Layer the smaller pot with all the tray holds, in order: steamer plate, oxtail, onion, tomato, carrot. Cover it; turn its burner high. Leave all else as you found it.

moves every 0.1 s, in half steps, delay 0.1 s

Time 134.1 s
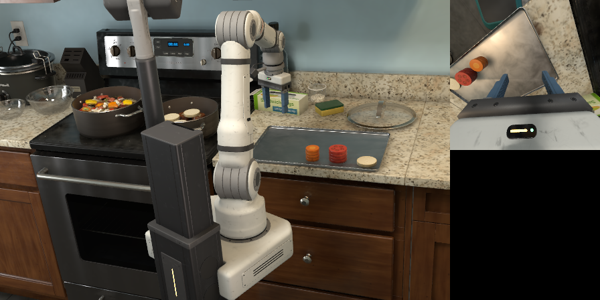C525 R532699730500600501436499577072e500607649

R592502435499516498500
R592504435500516500500
R591504435500514500500
R593508437499514498500
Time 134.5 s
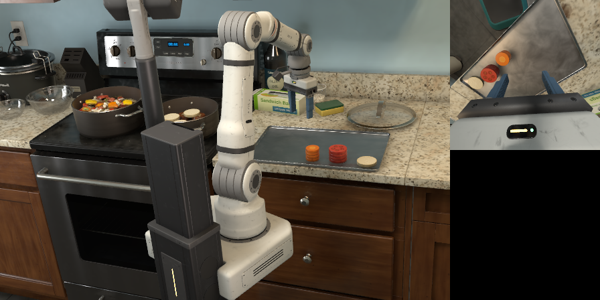C525 R549699718500600500444499583072e502606646

R593510437499516498500
R592514435498516499500
R593518437498514499500
R591524437499514498500
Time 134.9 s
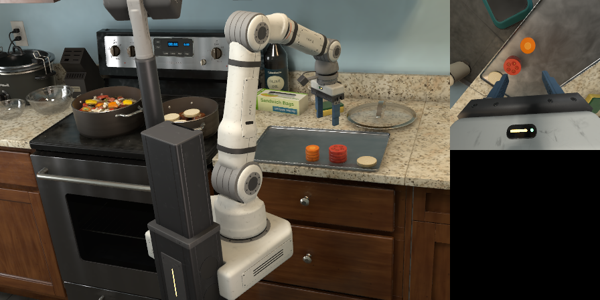C525 R571702702500600500455500589072e510607644

R589532438499514498500
R582546441499514498500
R574558450500512500500
R550560468500508500500
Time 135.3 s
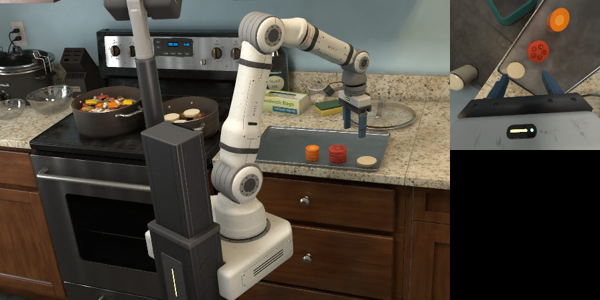C525 R589710689500600500464500593072e520610645

R525554485
R507532496
hold
R500502500
